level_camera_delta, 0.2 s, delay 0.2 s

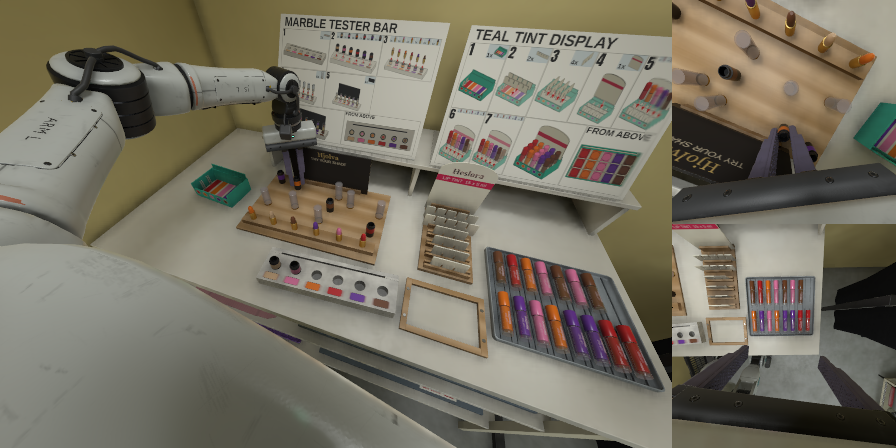R 438 204 86, 0 100 0, 88 0 -47, 128. L -118 442 554, 0 100 0, -96 0 -26, 20. Base. Head 28 49. Camera 1336, 0 76 65, 100 0 0

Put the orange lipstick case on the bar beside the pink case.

R500500500 L506435478501483500492 B500500500
